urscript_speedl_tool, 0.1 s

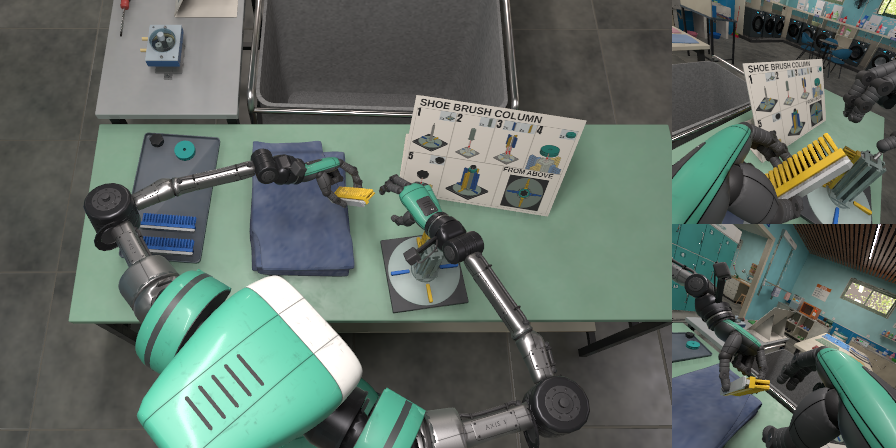R 134 1218 519, -41 86 31, -32 -46 83, 50, tips 15 14 125, 24 79 125, 6 79 125, -10 40 66, -21 39 59. L 44 1289 574, 61 64 -48, -62 -1 -79, 38, tips 15 -21 124, 24 -73 125, 6 -73 125, -10 -43 56, -22 -42 51. Base. Camera 1531, 1 93 36, 100 -1 0

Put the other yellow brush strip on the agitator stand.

speedl(in_tool([0.040, 0.043, -0.012, -0.38, 0.06, -0.98]), a=5) # right
rq_move(122) # right
set_thumb([0.000, 0.000, 0.000]) # right
set_index([0.000, 0.000, 0.000]) # right
set_middle([0.000, 0.000, 0.000]) # right
set_ring([0.000, 0.000, 0.000]) # right
set_little([0.000, 0.000, 0.000]) # right
speedl(in_tool([0.000, 0.000, 0.000, 0.00, 0.00, 0.00]), a=5) # left
rq_move(196) # left
set_thumb([0.000, 0.000, 0.000]) # left
set_index([0.000, 0.000, 0.000]) # left
set_middle([0.000, 0.000, 0.000]) # left
set_ring([0.000, 0.000, 0.000]) # left
set_little([0.000, 0.000, 0.000]) # left
set_base([0.000, 0.000, 0.00])
